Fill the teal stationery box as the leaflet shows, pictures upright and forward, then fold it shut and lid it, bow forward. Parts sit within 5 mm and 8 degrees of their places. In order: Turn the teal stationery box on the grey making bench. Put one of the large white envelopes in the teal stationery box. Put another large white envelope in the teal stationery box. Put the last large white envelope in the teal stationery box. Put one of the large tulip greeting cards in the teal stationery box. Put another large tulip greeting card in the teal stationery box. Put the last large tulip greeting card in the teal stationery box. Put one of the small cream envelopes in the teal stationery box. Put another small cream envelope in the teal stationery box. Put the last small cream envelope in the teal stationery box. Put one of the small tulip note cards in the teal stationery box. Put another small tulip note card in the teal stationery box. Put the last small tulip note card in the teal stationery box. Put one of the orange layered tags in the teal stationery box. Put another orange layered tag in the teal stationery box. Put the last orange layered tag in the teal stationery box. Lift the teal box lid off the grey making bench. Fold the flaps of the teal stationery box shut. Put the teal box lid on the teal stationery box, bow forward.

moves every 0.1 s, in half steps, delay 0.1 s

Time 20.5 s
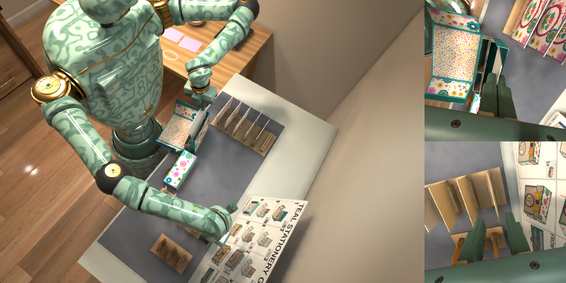C563 R512733283497600502583504445028e446668307 L504719396509600500591492460000e539651455

L496522496
L498526498496500500500
L500536504496500502500
L500544506496500502500
L500550504
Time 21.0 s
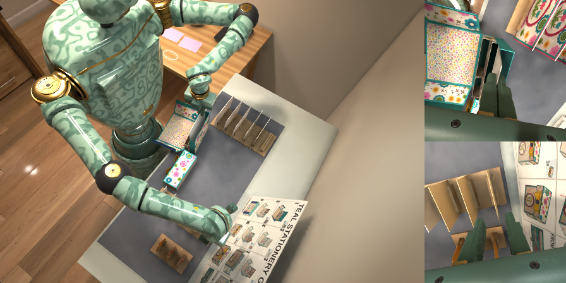C563 R512733282497600502583504445028e446668307 L504727395507600498591493460000e540659456

L500548500498500500500
L500542500
L498532502
L498520502
L498508502
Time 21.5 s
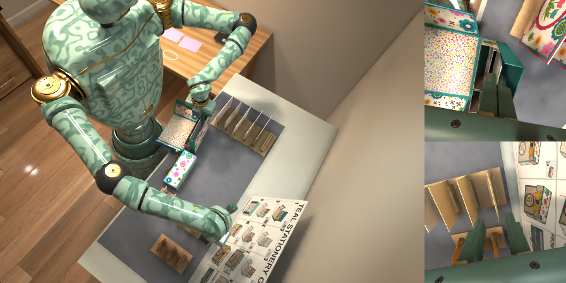C563 R512733283497600502583504445028e446668307 L504738396507600497591492460000e540666456

hold
L500500500
L500500500
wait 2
L496498502500500500510
L496496502500500500507
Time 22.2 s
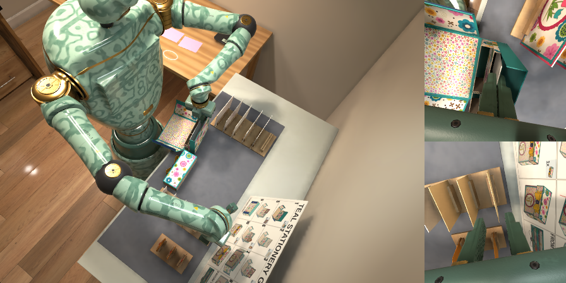C563 R512733283497600502583504445028e446668307 L504739396507600497591492460000e540667456

L496488502
L496476502
L498460502e500478504
L500448502500500500504
L518444503502504502500
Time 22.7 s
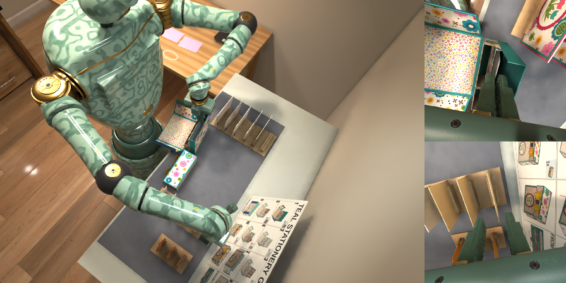C563 R512733282497600502583504445028e446668308 L503732396507600497591492460004e540661457

L542450502502508504505
L570470501504512506500
L588490500506516508504
L594498500506516508500
L598498500504516506504
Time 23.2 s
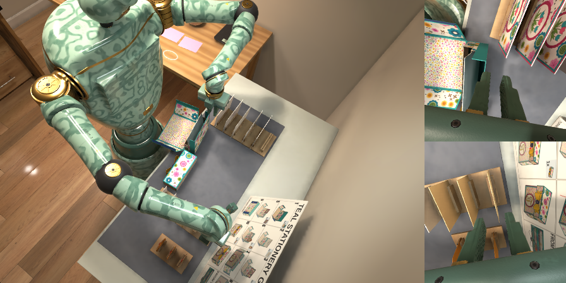C563 R512733283497600502583504445028e446668308 L520723396501600499587499450015e541660466

L598498502502512504500
L598498502502506502503
L598500502
L598502500
L600500500
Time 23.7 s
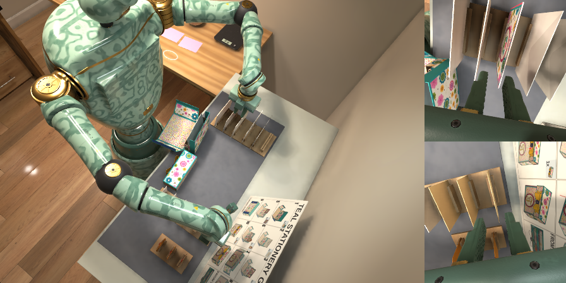C563 R512733283497600502583503445028e446668308 L547723396497600501583504444022e541663468

L598500500500500498505
L592502500
L580502499
L556500500
L534498499
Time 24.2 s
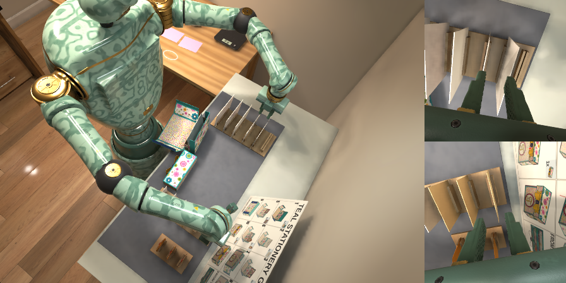C563 R512733282497600502583503445028e446668308 L572723396496600501583504444027e540665460

L514498499
L504500500
hold
hold
L498506500
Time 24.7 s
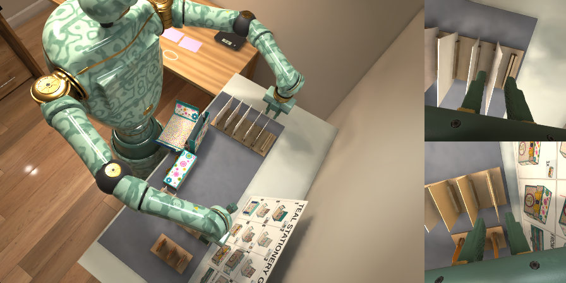C563 R512733283497600502583504445028e446668308 L575723396497600501583503444027e540666459

L498516500
L498530502
L498540502500500500495
L498544502
L498540500
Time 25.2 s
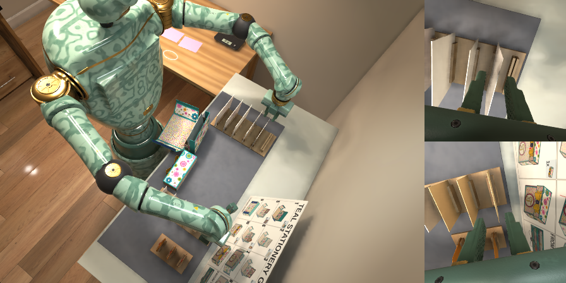C563 R512733283497600502583504445028e446668308 L575731396497600501583503444022e540670459

L498532500
L498520502
L500508502
L500502500498500500497
L498500500
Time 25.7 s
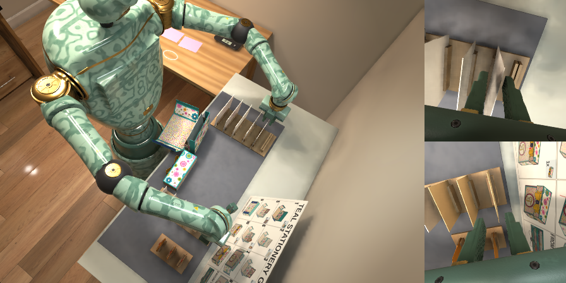C563 R512733283497600502583504445028e446668308 L575737396498600501583502444019e540673459

L498498502500498500481
hold
hold
hold
L500488500
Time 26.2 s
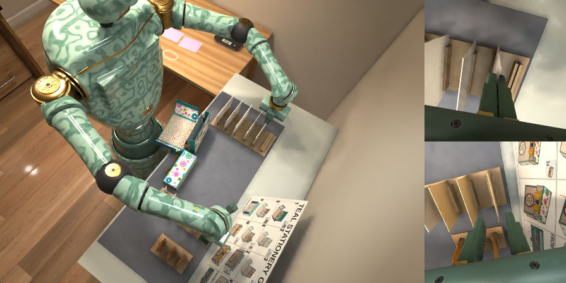C563 R512733283497600502583504445028e446668308 L575737397497600501583503445000e540673459

L500474500
L500456500
L500442500
L502424500
L502408500
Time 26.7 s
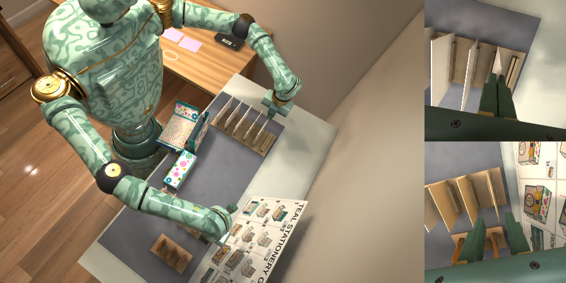C563 R512733283497600502583504445028e446668308 L575724396498600501583502445000e540667459

L494400500
L482406499
L454428500500496498500
L422452503500492494500
L404470504500490494500e496460542
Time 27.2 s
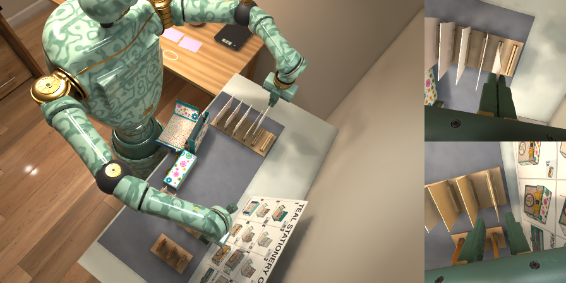C563 R512733283497600502583504445028e446668308 L563701396501600500585499448000e540654465

L400480504500490496500e495464534
L400484504500492498500
R500500500 L398484504500492496500
L396484504500490496500
L398484502498490498500
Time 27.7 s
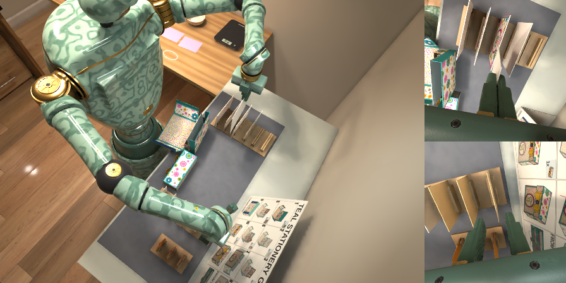C563 R512733283497600502583504445028e446668308 L538697397506600500589494455000e539645470

L398486504498492498500
L398486504500492496500
L396490504500494498500
L398496502
L402498502
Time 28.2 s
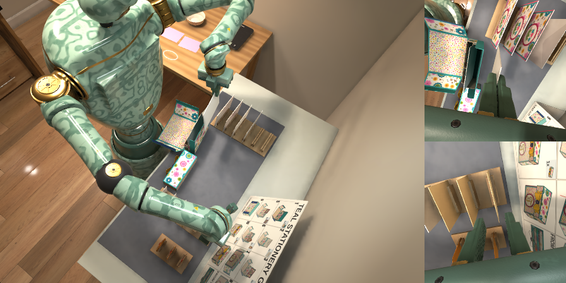C563 R512733283497600502583504445028e446668308 L510695398510600500591491460000e535635465

L412498502
L436500501
L460500500
L480500501
hold
